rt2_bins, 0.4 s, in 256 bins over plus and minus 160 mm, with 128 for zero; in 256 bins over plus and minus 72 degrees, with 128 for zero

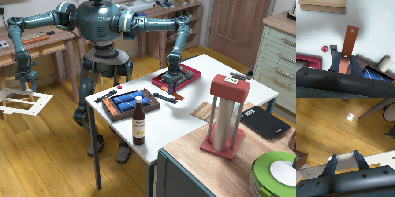R 546 -210 109, 1 1 -100, -5 100 1, 49. L 313 555 109, 1 0 -100, 86 -50 1, 27. Base. Camera 1785 827 1099, -79 -22 -57, -28 96 2

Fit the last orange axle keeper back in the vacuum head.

0 128 128 128 128 128 128 164 121 46 129 128 128 108 255 128 128 128
